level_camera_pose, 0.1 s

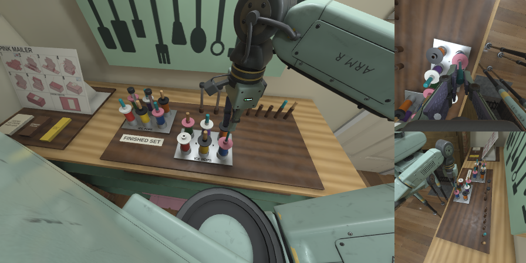R 100 291 257, 0 100 0, 9 0 -100, 12. Base. Head 26 52. Camera 514, 0 79 62, 100 0 0
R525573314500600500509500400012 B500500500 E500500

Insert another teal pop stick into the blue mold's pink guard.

R525580314500600500509500400000
